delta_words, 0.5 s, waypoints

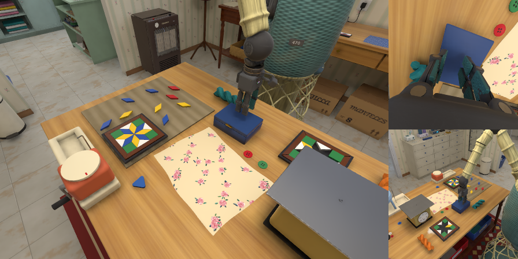R 194 469 588, 1 100 0, -68 0 -73, 37. Base. Camera 577, -1 71 70, 100 1 0

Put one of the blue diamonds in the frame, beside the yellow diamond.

R left 160 away 95 ccw 3 B500500500
